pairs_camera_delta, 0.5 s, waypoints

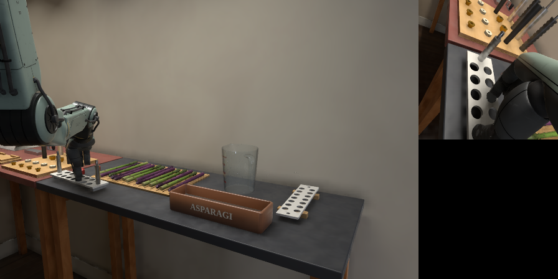R -461 128 1065, -1 98 21, -48 -18 86, 24, tips 20 26 148, 20 86 150, 8 53 80, -13 49 72. Base. Camera 354, 0 -98 -18

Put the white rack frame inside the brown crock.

position x=+0 y=-20 z=-4 rotation rx=-0.1 ry=+0.0 rz=+0.0 grip=-14 thumb thumb_x=+1 thumb_y=+14 thumb_z=-3 index index_x=+2 index_y=-14 index_z=-3 middle middle_x=+0 middle_y=+1 middle_z=-4 ring ring_x=+0 ring_y=+2 ring_z=-4
